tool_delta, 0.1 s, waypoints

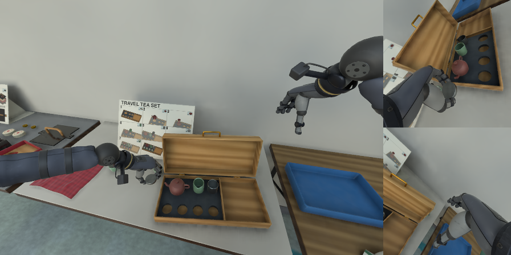R 310 247 387, 0 100 0, 5 0 100, 96, tips 15 -12 123, 21 106 124, 4 106 125, -13 107 122, -28 104 102. L -173 530 365, 0 100 0, -83 0 -55, 38, tips 15 -20 124, 23 -74 125, 5 -73 125, -10 -42 56, -22 -41 51. Base. Camera 636, 0 59 81, 100 0 0

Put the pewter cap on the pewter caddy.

R500501500 L580376487500500498485t503460485i498522494m500519493r500500500l500500500
